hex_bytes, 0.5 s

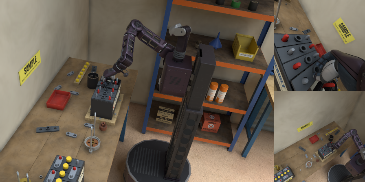R -47 1040 1449, -2 99 15, -98 1 -20, 18, tips 12 24 105, 19 54 105, 6 53 105, -9 36 47, -18 35 43. Base. Camera 2011, 8 59 80, 99 -13 0

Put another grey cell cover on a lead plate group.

8327F086B84D8097F4F8C7FC80D7F3800800800800800800800800800800800800800800800
